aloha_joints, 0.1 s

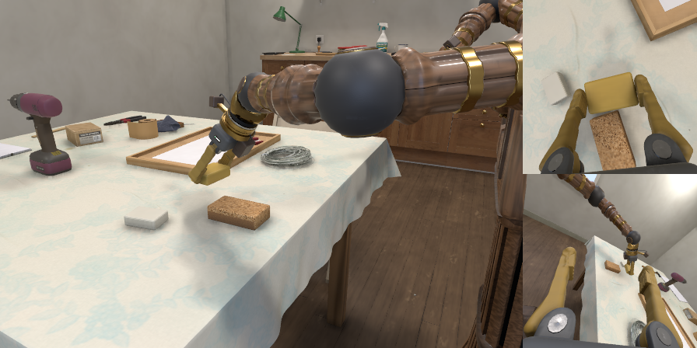R joints 134 60 27 143 76 -27 -13, 329 -71 245, 22 97 -7, 93 -19 33, 100. L joints 85 41 88 85 59 56 48, 657 226 81, 60 -6 -80, -11 -99 0, 75. Torso joints 297. Camera 189 835 344, 47 -82 -34, -87 -49 -2
[1.478, 0.708, 1.534, 1.481, 1.024, 0.974, 0.845, 0.75, 2.331, 1.043, 0.473, 2.499, 1.324, -0.466, -0.231, 1.00, 0.297]

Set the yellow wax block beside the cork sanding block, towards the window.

[1.487, 0.876, 1.525, 1.611, 1.034, 0.964, 0.833, 0.63, 2.331, 1.043, 0.472, 2.499, 1.325, -0.465, -0.232, 1.00, 0.297]
